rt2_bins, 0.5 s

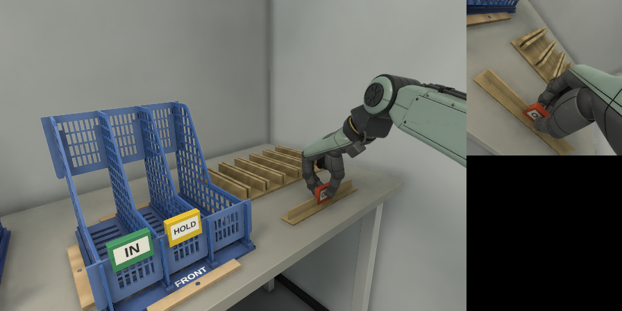R 499 -146 41, 6 -21 -98, 99 11 4, 10, tips 19 41 149, 31 70 151, 9 71 150, -13 49 79. Camera 134 346 325, 80 -52 -31, -56 -83 -5

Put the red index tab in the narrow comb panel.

0 128 128 128 128 129 128 255 129 136 126 127 125 127 127 125 127 128 128 125
